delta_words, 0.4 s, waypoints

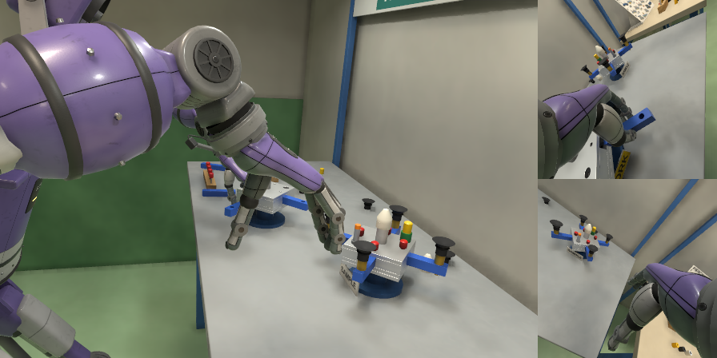R 29 217 438, 0 100 0, 98 0 21, 96, tips 15 -12 123, 21 106 124, 4 106 125, -13 107 122. L -52 382 950, 2 100 1, -86 1 52, 15, tips 15 -31 124, 24 -61 125, 7 -62 125, -10 -43 56. Base. Camera 468, 2 31 95, 100 -6 0

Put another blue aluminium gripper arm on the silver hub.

R left 1 up 1 tipaway 0t500500500r500500500 L right 5 up 1 away 7 tipaway 0 close 15t502485495i498509497m499508497r500500500 B500500500
